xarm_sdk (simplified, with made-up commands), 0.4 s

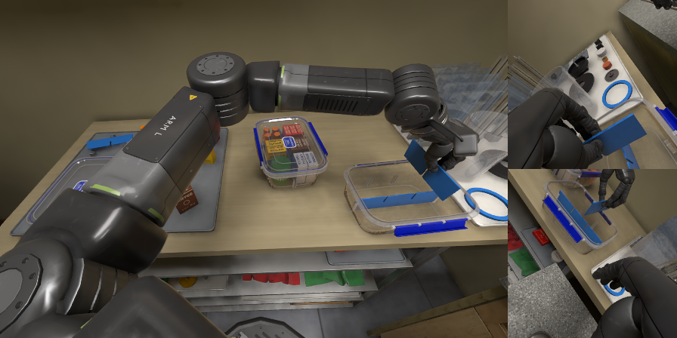R 460 -400 1021, 0 0 -100, 50 86 0, 96, tips 15 -12 123, 21 106 124, 4 106 125, -13 107 122, -28 104 102. L 567 -101 1001, 13 -15 -98, -64 75 -20, 2, tips 15 -42 123, 21 -55 126, 4 -63 125, -13 -59 123, -28 -65 110. Base. Head 34 43. Camera 99 42 1342, 56 41 -73, 55 -83 -4
right.set_servo_cartesian([459.8, -399.6, 1020.7, 179.8, 0.0, 149.8])
right.set_gripper_position(850)
right.move_thumb(15.0, -12.1, 123.1)
right.move_index(21.1, 105.7, 124.2)
right.move_middle(4.0, 106.3, 125.3)
right.move_ring(-12.5, 106.7, 121.6)
right.move_little(-28.1, 104.4, 102.2)
left.set_servo_cartesian([566.8, -101.1, 1000.9, -168.7, 0.0, -139.6])
left.set_gripper_position(15)
left.move_thumb(15.1, -42.3, 122.7)
left.move_index(20.7, -55.4, 125.5)
left.move_middle(4.1, -62.5, 125.1)
left.move_ring(-12.8, -58.8, 122.8)
left.move_little(-27.9, -65.2, 109.5)
base.move(0.0, 0.0, 0.0)
head.move(33.5, 43.0)

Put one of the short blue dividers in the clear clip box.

right.set_servo_cartesian([459.9, -398.5, 1021.1, 179.8, 0.0, 149.8])
right.move_thumb(14.9, -12.0, 123.1)
right.move_index(21.1, 105.6, 124.3)
left.set_servo_cartesian([562.9, -113.3, 958.5, -168.5, -0.1, -140.9])
left.set_gripper_position(0)
left.move_thumb(15.7, -50.4, 120.0)
left.move_index(20.3, -48.3, 123.0)
left.move_ring(-12.6, -58.0, 121.9)
left.move_little(-27.8, -65.6, 109.5)
base.move(-0.2, 0.1, 0.0)
